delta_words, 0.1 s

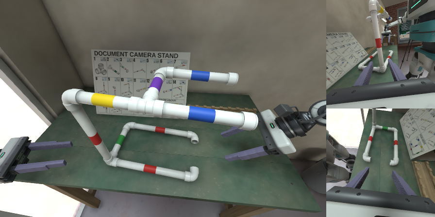R 234 422 245, -63 77 12, 19 0 98, 86. L -330 408 206, 97 14 19, 20 0 -98, 57. Base. Head -10 44. Camera 536, 0 69 72, 100 0 0

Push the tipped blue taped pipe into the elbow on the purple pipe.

done
